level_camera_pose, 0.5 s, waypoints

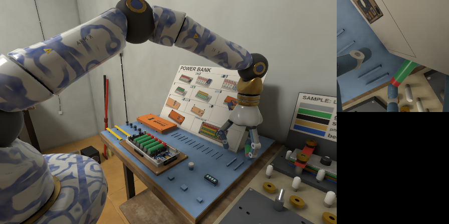R 232 286 456, 2 100 0, 93 -2 -37, 72, tips 0 -43 145, 39 22 145, -39 22 146. Base. Camera 1184, 0 33 94, 100 1 0
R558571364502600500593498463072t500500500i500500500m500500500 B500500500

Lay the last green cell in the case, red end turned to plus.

R558554364502600500593498463056t500500499i493498499m506499500
